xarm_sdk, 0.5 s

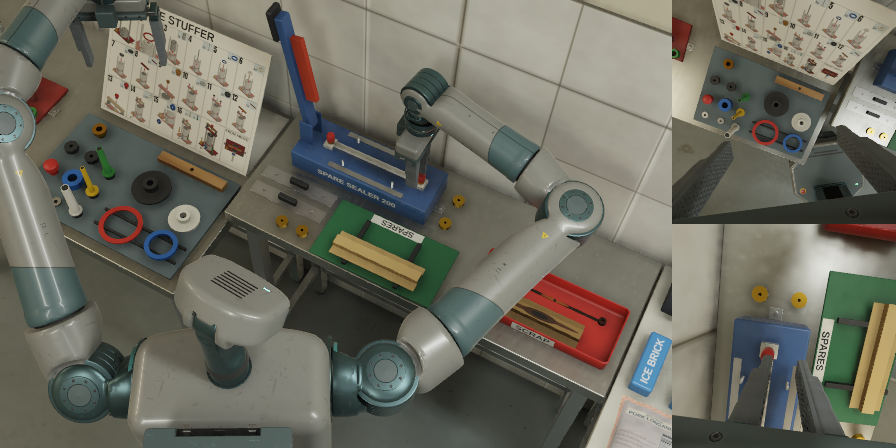R 583 -327 939, 1 0 -100, -87 50 0, 29. L 681 230 1192, 0 0 -100, 0 -100 0, 128. Base. Camera -488 -181 2447, 53 1 -85, 0 -100 -2
right.set_servo_cartesian([583.0, -326.7, 938.6, -179.8, 0.3, -120.0])
right.set_gripper_position(194)
left.set_servo_cartesian([681.4, 230.3, 1192.2, -179.9, 0.1, 0.1])
left.set_gripper_position(850)
base.move(0.0, 0.0, 0.0)

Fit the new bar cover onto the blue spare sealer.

right.set_servo_cartesian([487.7, -259.6, 905.9, -179.8, 0.3, -119.5])
right.set_gripper_position(239)
left.set_servo_cartesian([681.3, 230.1, 1192.2, -179.9, 0.1, 0.1])
base.move(-0.1, 0.0, 0.0)
